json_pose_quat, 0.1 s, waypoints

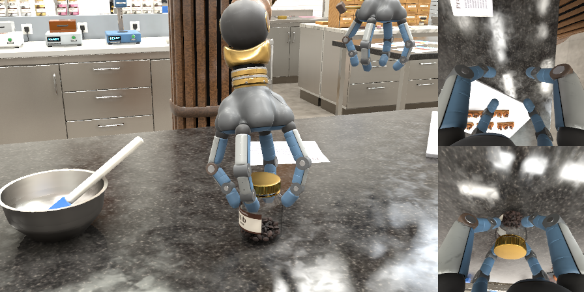R 971 -231 968, 31 0 -95, 57 80 19, 67, tips 0 -43 179, 44 0 179, 0 44 179, -43 0 179. L 518 271 1102, 0 0 -100, -81 -59 0, 94, tips 0 57 179, 56 0 178, 0 -57 179, -57 0 179. Camera 1628 -487 1291, -91 26 -32, 27 96 -1
{"right": {"position": [0.971, -0.231, 0.968], "rotation": [0.150, 0.315, 0.936, 0.050], "gripper": 0.067, "thumb": [0.000, -0.043, 0.179], "index": [0.044, 0.000, 0.179], "middle": [0.000, 0.044, 0.179], "ring": [-0.043, 0.000, 0.179]}, "left": {"position": [0.518, 0.271, 1.102], "rotation": [0.001, 0.890, -0.455, -0.001], "gripper": 0.094, "thumb": [0.000, 0.057, 0.179], "index": [0.056, 0.000, 0.178], "middle": [0.000, -0.057, 0.179], "ring": [-0.057, 0.000, 0.179]}}

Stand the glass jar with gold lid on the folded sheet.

{"right": {"position": [0.971, -0.231, 0.967], "gripper": 0.051, "thumb": [0.000, -0.035, 0.175], "index": [0.032, 0.000, 0.174], "middle": [0.000, 0.030, 0.174], "ring": [-0.030, 0.000, 0.174]}, "left": {"position": [0.518, 0.270, 1.102], "rotation": [0.000, 0.890, -0.455, 0.003], "index": [0.057, 0.000, 0.178]}}
